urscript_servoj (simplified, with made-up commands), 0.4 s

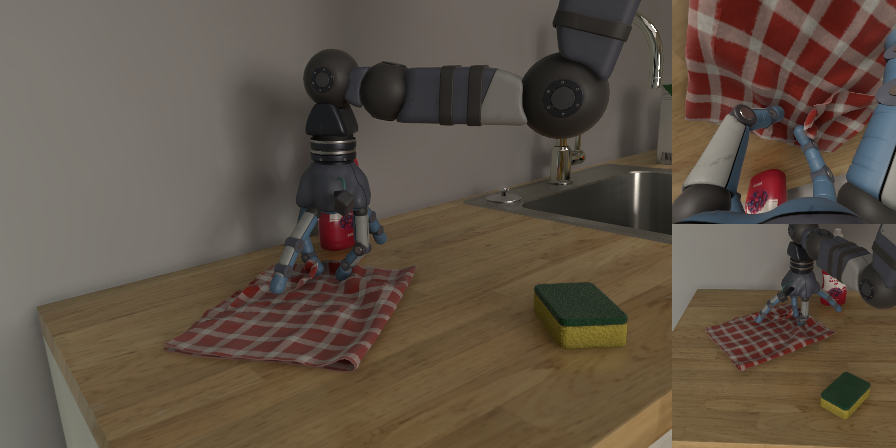R joints 56 10 95 0 -101 17, 209 -307 16, 3 -5 -100, 30 -95 5, 24, tips 0 -11 146, 113 0 130, 0 29 147, -114 0 129. Torso joints 544. Base. Camera 619 301 276, -55 -80 -26, -81 58 -7
servoj([0.9731, 0.1680, 1.6571, -0.0025, -1.7683, 0.2966])
rq_move(214)
set_thumb([0.000, -0.011, 0.146])
set_index([0.113, 0.000, 0.130])
set_middle([0.000, 0.029, 0.147])
set_ring([-0.114, 0.000, 0.129])
set_torso([0.544])
set_base([0.000, 0.000, 0.0000])

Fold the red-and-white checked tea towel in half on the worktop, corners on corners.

servoj([0.9708, 0.1655, 1.6518, -0.0044, -1.7583, 0.1687])
rq_move(212)
set_thumb([0.000, -0.012, 0.147])
set_index([0.114, 0.000, 0.128])
set_ring([-0.114, 0.000, 0.128])
